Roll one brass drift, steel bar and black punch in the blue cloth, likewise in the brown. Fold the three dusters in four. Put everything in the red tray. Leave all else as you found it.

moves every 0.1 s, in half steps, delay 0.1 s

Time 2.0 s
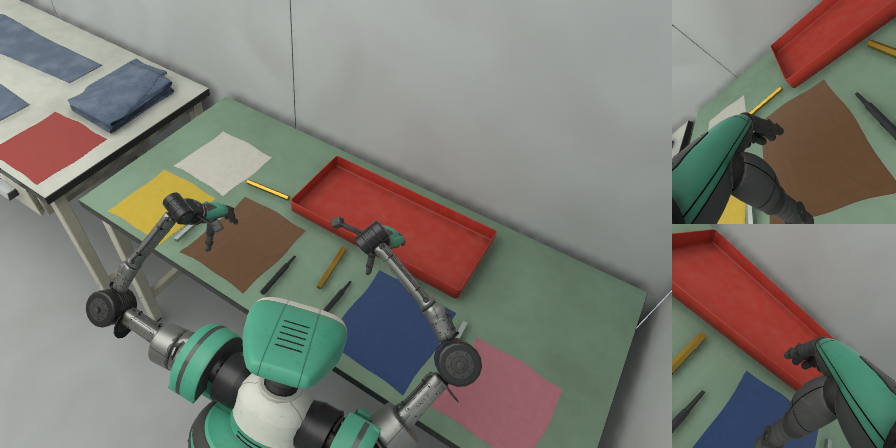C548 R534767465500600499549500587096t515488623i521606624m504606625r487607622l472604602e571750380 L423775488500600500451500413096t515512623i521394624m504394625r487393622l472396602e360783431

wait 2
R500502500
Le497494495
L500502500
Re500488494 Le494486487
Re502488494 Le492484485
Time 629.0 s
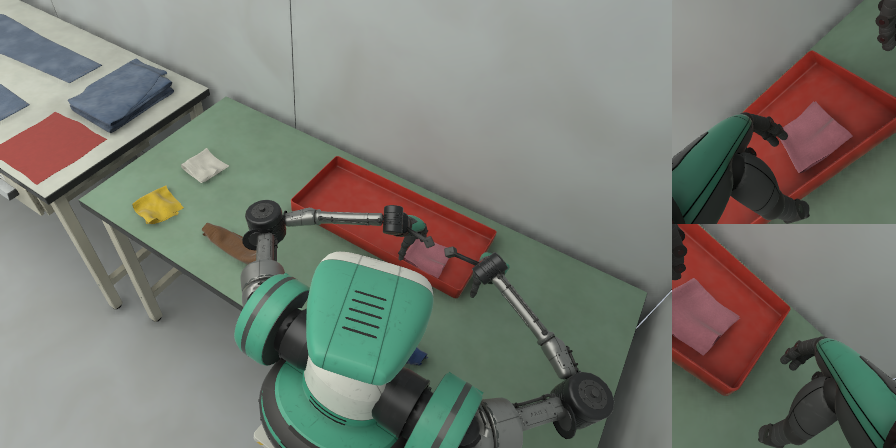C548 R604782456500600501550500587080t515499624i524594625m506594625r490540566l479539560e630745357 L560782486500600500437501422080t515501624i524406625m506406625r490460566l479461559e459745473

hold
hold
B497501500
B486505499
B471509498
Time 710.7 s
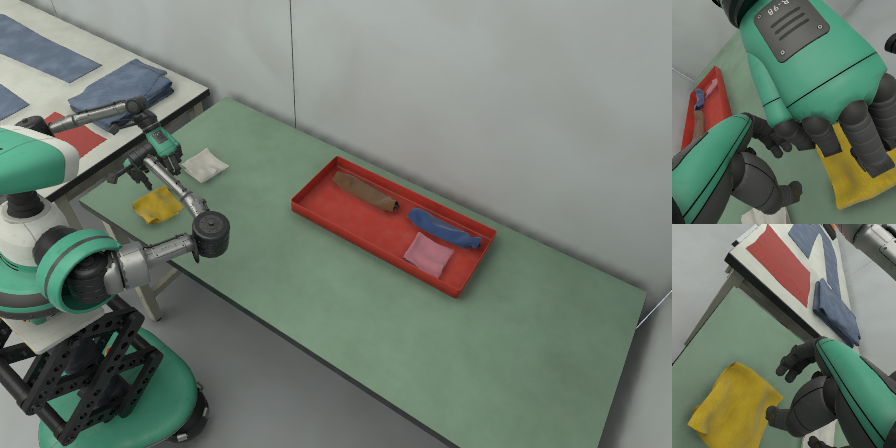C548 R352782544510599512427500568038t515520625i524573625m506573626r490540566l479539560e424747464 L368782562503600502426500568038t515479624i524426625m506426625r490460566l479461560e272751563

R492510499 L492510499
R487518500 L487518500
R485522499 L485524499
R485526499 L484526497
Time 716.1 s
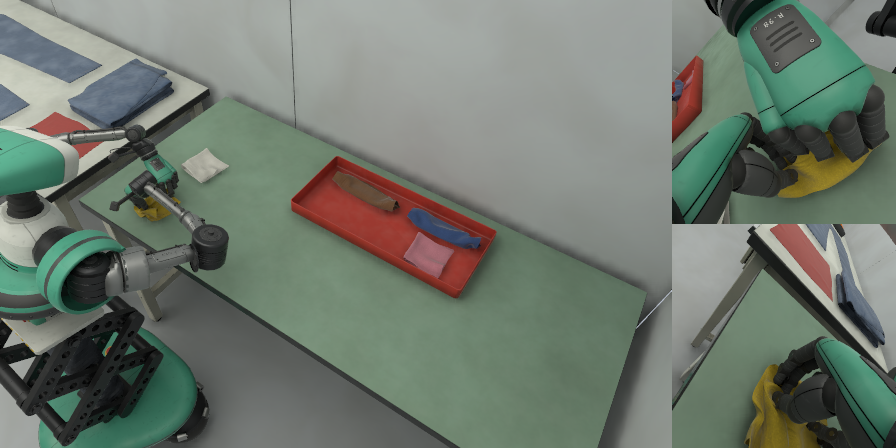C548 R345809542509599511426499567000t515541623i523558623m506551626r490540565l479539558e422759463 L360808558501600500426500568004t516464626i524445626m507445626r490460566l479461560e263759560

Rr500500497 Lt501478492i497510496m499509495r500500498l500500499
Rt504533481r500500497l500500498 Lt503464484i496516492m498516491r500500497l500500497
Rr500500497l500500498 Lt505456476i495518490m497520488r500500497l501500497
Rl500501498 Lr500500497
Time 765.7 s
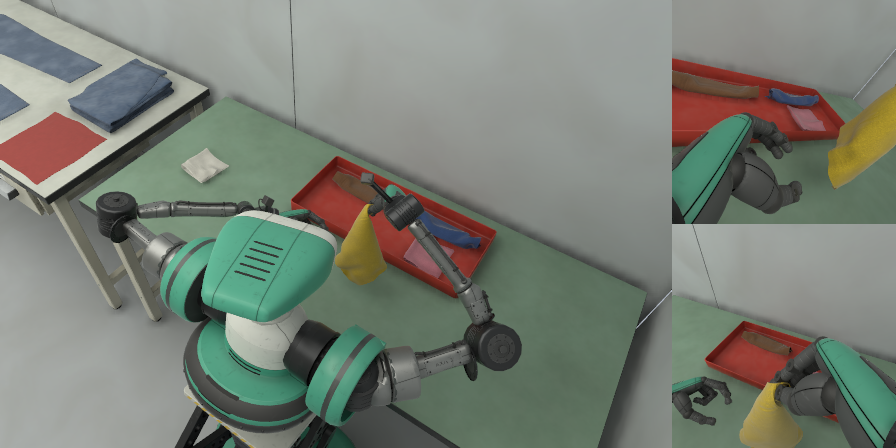C548 R526726469454585526549500587000t516545624i524552626m506545624r490543556l478542551e586732381 L493778487569550447439500421036t515479624i524428626m506428625r490460566l479461559e366737470

hold
hold
hold
hold
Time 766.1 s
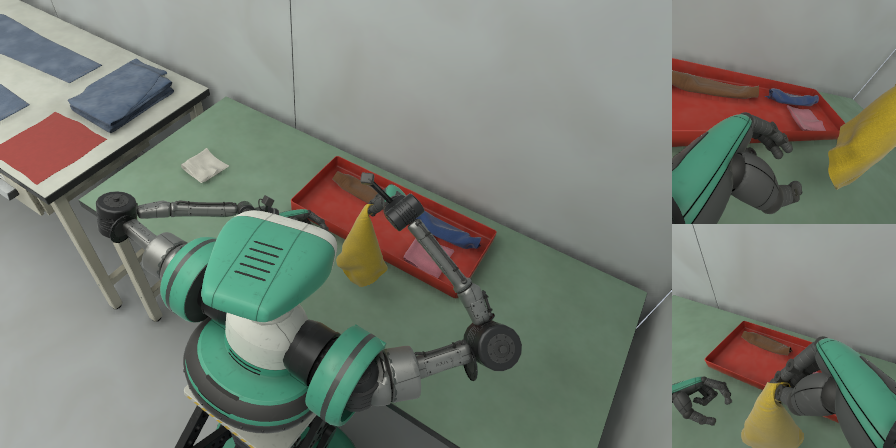C548 R526726469454585526549500587000t516545624i524552626m506545624r490543556l478542551e586732381 L493778487569550447439500421036t515479624i524428626m506428625r490460566l479461559e366737470

hold
hold
hold
hold
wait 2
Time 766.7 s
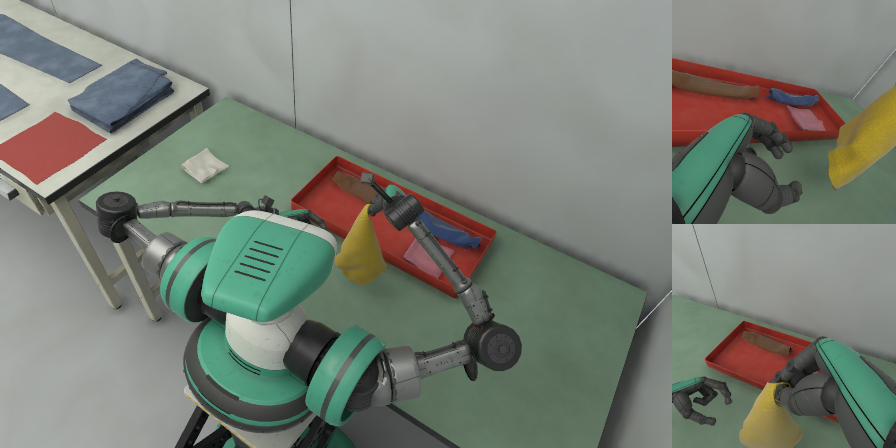C548 R526726469454585526549500587000t516545624i524552626m506545624r490543556l478542551e586732381 L493778487569550447439500421036t515479624i524428626m506428625r490460566l479461559e366737470

hold
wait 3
R500500500501496498500
R500500500503492497500
R500498500506488494500
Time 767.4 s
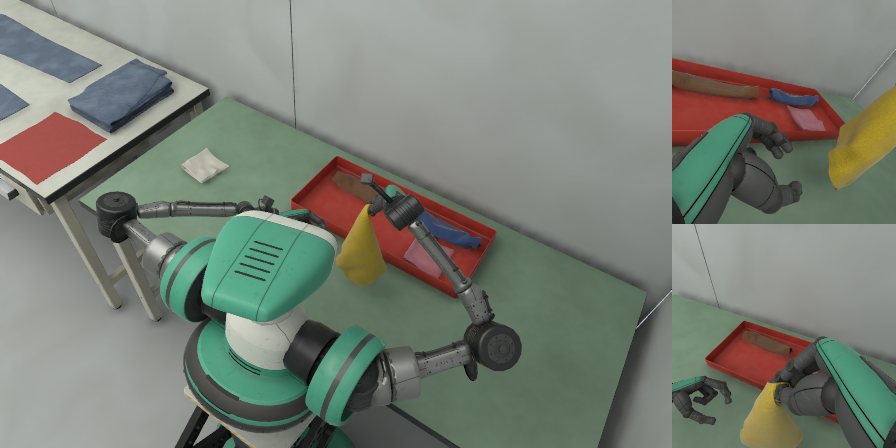C548 R526726469454585525547499588000t516545624i524552626m506545624r490543556l478542551e586732381 L493778487569550447439500421036t515479624i524428626m506428625r490460566l479461559e366737470

R498498499507484492500
R498500499508478490500
R500500500508474488500
R500500500511470487500
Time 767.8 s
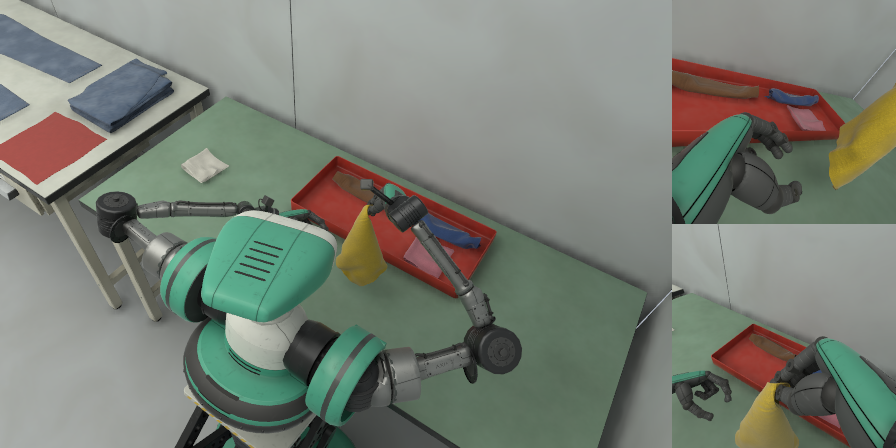C548 R526726469456587524536493593000t516545624i524552626m506545624r490543556l478542551e586734380 L493778487569550447439500421036t515479624i524428626m506428625r490460566l479461559e366737470

R498500499513468487500
R498500499513468487500
R498498499511468485500
R498500499511468485500
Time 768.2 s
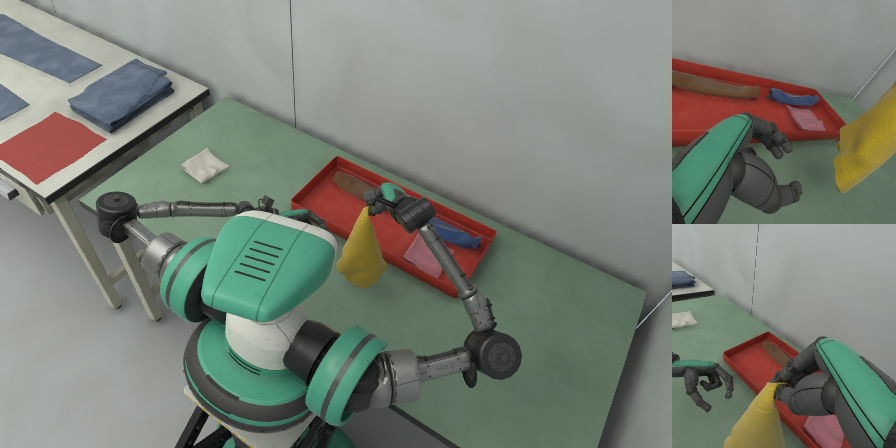C548 R526726469459589522513482598000t516546624i525552626m506545624r490543556l478542551e586737379 L493778487569550447439500421036t515479624i524428626m506428625r490460566l479461559e366737470

R496500501511466485500
R496500501511468485500
R496500499513468486500e499506502
R498500499513468486500
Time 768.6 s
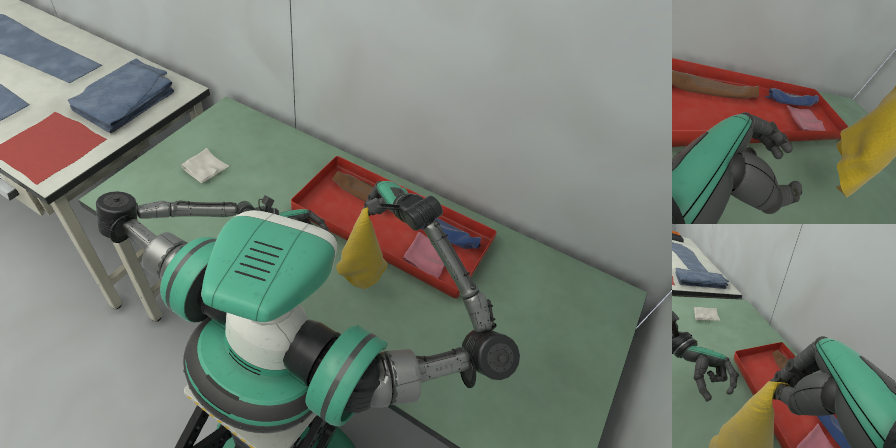C548 R525726469465591520489474596000t516546624i525552626m506545624r490543556l478542551e586739380 L493778487569550447439500421036t515479624i524428626m506428625r490460566l479461559e366737470

R498500499511468487500
R498500499511466487500
R498502499511466485500
R499500497511468485500
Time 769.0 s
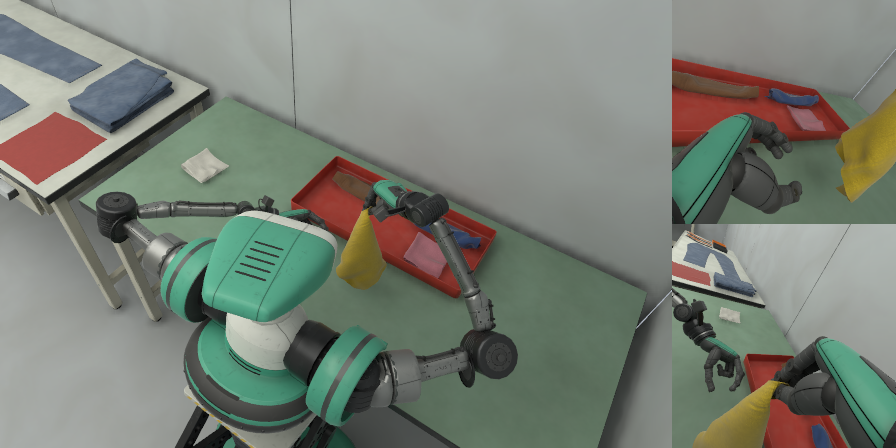C548 R525727469468593520464469588000t517546624i525552626m506545624r490543556l478542551e586741381 L493778487569550447439500421036t515479624i524428626m506428625r490460566l479461559e366737470

R497500497511468485500
R496500499511468485500
R496500501513468486500
R498500499511468485500
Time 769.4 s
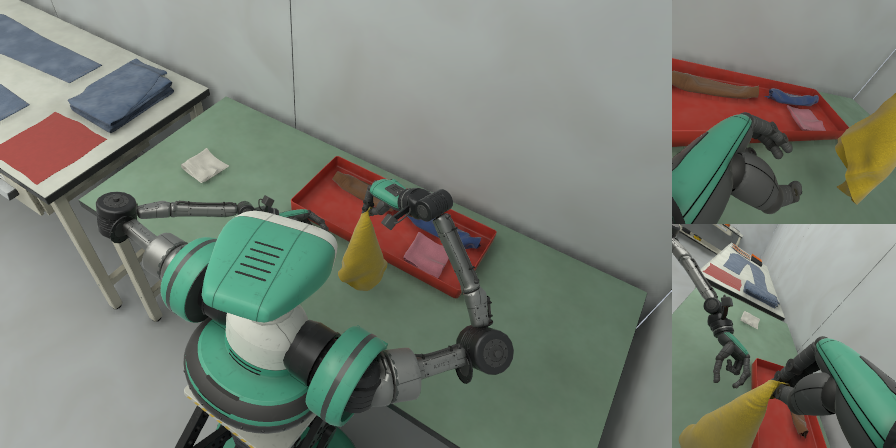C548 R525727468474594521442467575000t517546624i525552626m506545624r490543556l478542551e585743384 L493778487569550447439500421036t515479624i524428626m506428625r490460566l479461559e366737470

R498500499511468485500
R498500499511468485500
R496500499511468487500
R496500499511468487500
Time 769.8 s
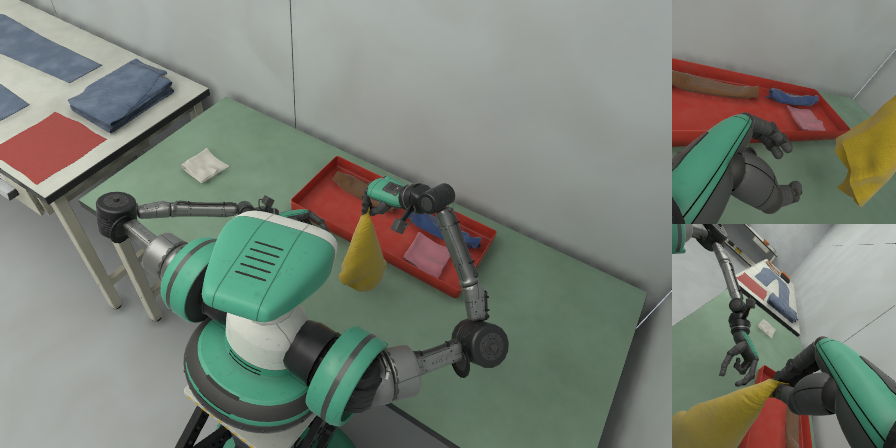C548 R525727468479595524424468557000t517546624i525552626m506545624r490543556l478542551e583744389 L493778487569550447439500421036t515479624i524428626m506428625r490460566l479461559e366737470

R498500499511470487500e493494515
R499500497508476488500
R499498497508480490500
R499500497504484493500
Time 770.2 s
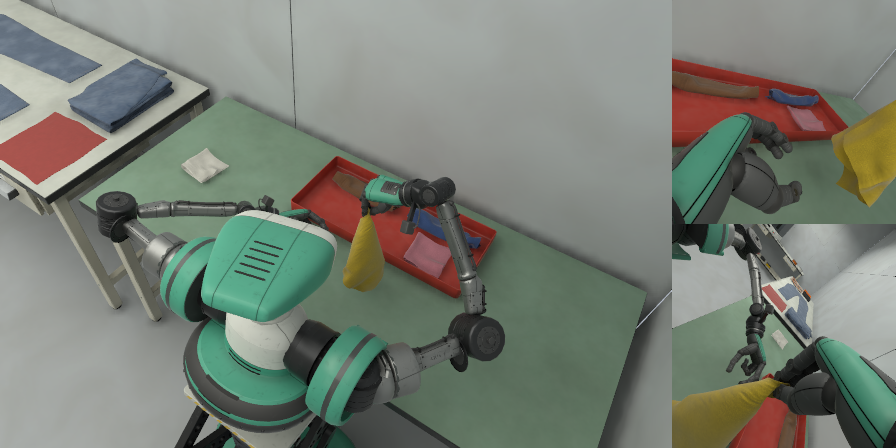C548 R524727468482595527412472539000t517546624i525552626m506546624r490543556l478542551e582743392 L493778487569550447439500421036t515479624i524428626m506428625r490460566l479461559e366737470

R500500500504490495500
R500500500503494497500
hold
hold
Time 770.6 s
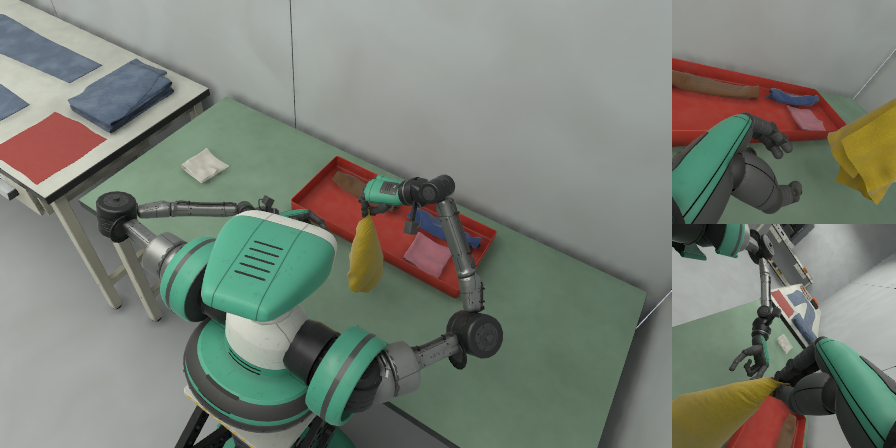C548 R524727468483595528409474532000t517547624i525552626m506546625r490543556l478542551e581743393 L493778487569550447439500421036t515479624i524428626m506428625r490460566l479461559e366737470

hold
hold
hold
hold
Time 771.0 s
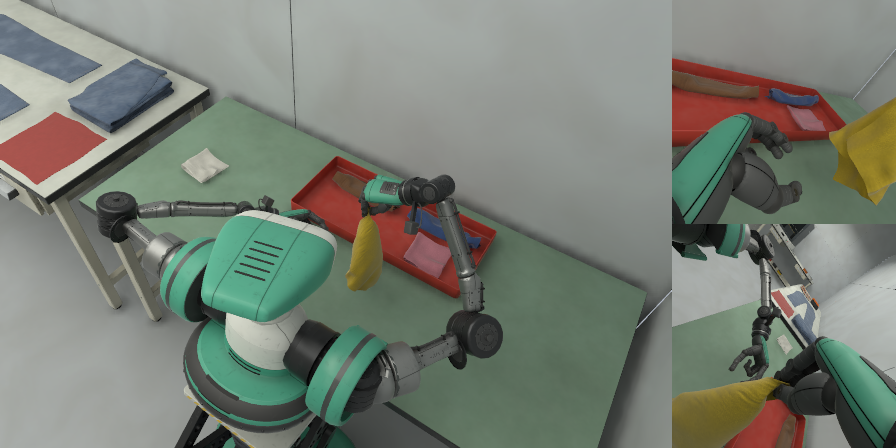C548 R524727468483594528409474532000t516547624i525552626m506546625r490543556l478542551e581743394 L493778487569550447439500421036t515479624i524428626m506428625r490460566l479461559e366737470

hold
hold
hold
hold
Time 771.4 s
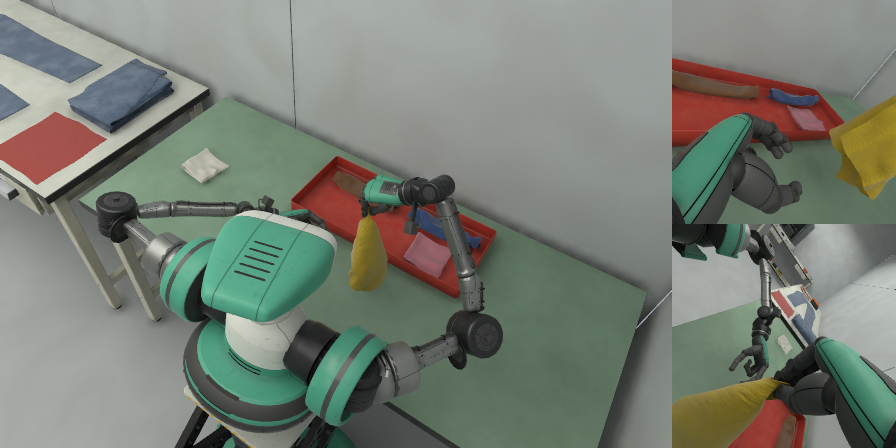C548 R524727468483594528409474532000t516547624i525552626m506546625r490543556l478542551e581743394 L493778487569550447439500421036t515479624i524428626m506428625r490460566l479461559e366737470

hold
hold
hold
hold
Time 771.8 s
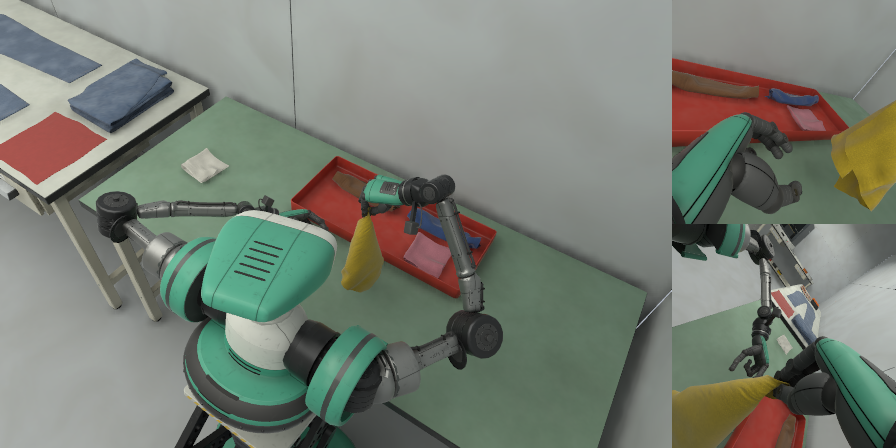C548 R524727468483594528409474532000t516547624i525553626m506546625r490543556l478542551e581743393 L493778487569550447439500421036t515479624i524428626m506428625r490460566l479461559e366737470

hold
hold
hold
hold
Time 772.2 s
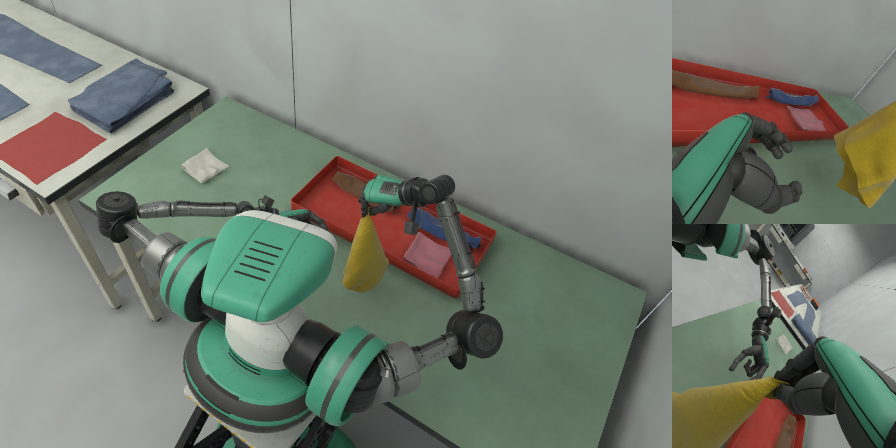C548 R524727468483594528409474532000t516547624i525553626m506546625r490543556l478542551e581743393 L493778487569550447439500421036t515479624i524428626m506428625r490460566l479461559e366737470

hold
hold
hold
hold
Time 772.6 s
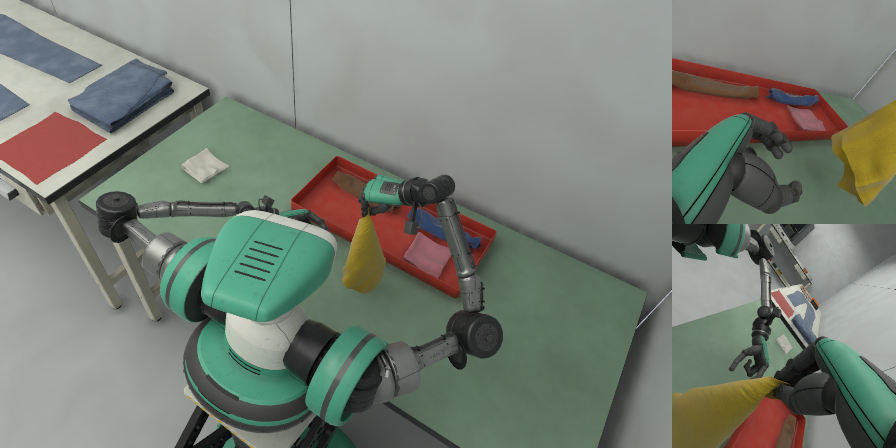C548 R524727468483594528409474532000t516547624i525553626m506546625r490543556l478542551e581743393 L493778487569550447439500421036t515479624i524428626m506428625r490460566l479461559e366737470

hold
hold
hold
hold
